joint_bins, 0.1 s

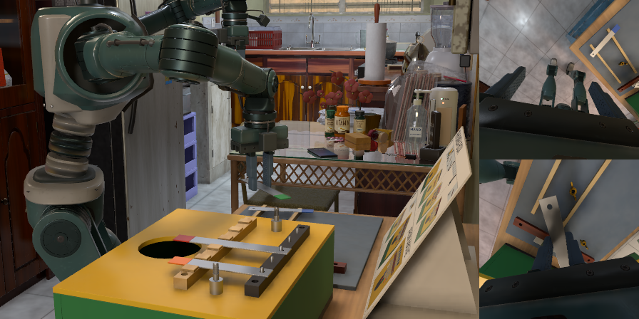R joints 101 68 -115 126 -95 75 -47, 355 -276 153, 0 1 -100, 97 24 0, 23. L joints 110 39 -88 110 -70 98 -108, 395 133 349, 0 0 -100, 0 -100 0, 110. Torso joints 445. Base. Camera 36 -1523 498, 21 95 -22, 98 -22 -1

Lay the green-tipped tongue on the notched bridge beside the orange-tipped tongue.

131 145 131 129 129 136 144 35 128 128 128 128 128 128 128 255 128 128 128 128
